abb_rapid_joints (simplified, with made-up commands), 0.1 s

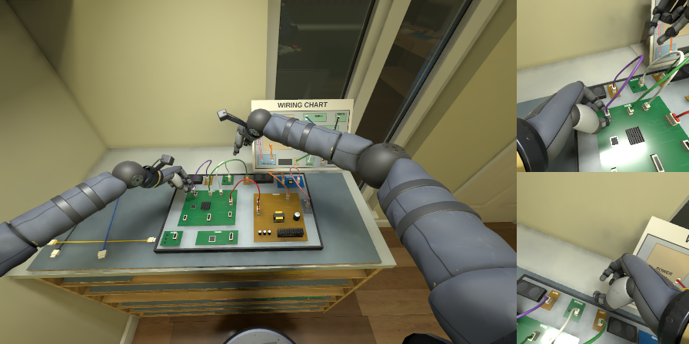R joints 78 16 -83 67 54 -53 72, 711 11 164, 4 37 -93, 100 -9 0, 13, tips 16 27 124, 15 66 125, 6 43 74, -10 40 66, -22 39 60. L joints 56 49 -69 91 67 -44 50, 606 181 83, -9 -48 -87, -100 0 10, 2, tips 15 -34 125, 16 -58 126, 6 -44 66, -10 -42 58, -22 -41 53. Torso joints 792. Base. Camera 131 -9 625, 70 -8 -71, -11 -99 0
T_ROB_R: MoveAbsJ [78.4,15.5,-83.4,66.8,53.7,-52.9,72.0], v10, fine, tool0;
T_ROB_R: g_MoveTo 12.7;
T_ROB_R: Set_thumb [15.6,27.0,123.8];
T_ROB_R: Set_index [15.4,66.3,125.3];
T_ROB_R: Set_middle [6.2,43.2,74.2];
T_ROB_R: Set_ring [-10.3,40.2,65.8];
T_ROB_R: Set_little [-21.7,38.8,59.6];
T_ROB_L: MoveAbsJ [56.1,49.4,-68.6,90.6,66.5,-44.2,49.9], v10, fine, tool0;
T_ROB_L: g_MoveTo 1.6;
T_ROB_L: Set_thumb [14.8,-34.1,124.5];
T_ROB_L: Set_index [15.7,-57.6,126.4];
T_ROB_L: Set_middle [6.4,-43.8,65.9];
T_ROB_L: Set_ring [-10.4,-42.2,58.4];
T_ROB_L: Set_little [-21.6,-41.1,53.2];
Set_torso [792.0];
Set_base [0.0,0.0,0.0];

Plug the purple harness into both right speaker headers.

T_ROB_R: MoveAbsJ [78.4,15.6,-83.4,66.9,53.7,-52.9,72.0], v10, fine, tool0;
T_ROB_R: g_MoveTo 12.6;
T_ROB_R: Set_thumb [15.7,26.5,123.9];
T_ROB_R: Set_index [15.7,66.0,125.3];
T_ROB_R: Set_middle [6.3,43.7,73.6];
T_ROB_R: Set_ring [-10.3,40.2,65.7];
T_ROB_R: Set_little [-21.4,38.7,59.6];
T_ROB_L: MoveAbsJ [57.3,48.5,-69.7,92.4,59.7,-47.6,53.9], v80, fine, tool0;
T_ROB_L: g_MoveTo 0.0;
T_ROB_L: Set_thumb [15.6,-41.7,122.4];
T_ROB_L: Set_index [16.8,-50.2,124.3];
T_ROB_L: Set_middle [6.4,-43.7,66.9];
T_ROB_L: Set_ring [-10.4,-42.2,59.4];
T_ROB_L: Set_little [-21.1,-41.1,53.3];
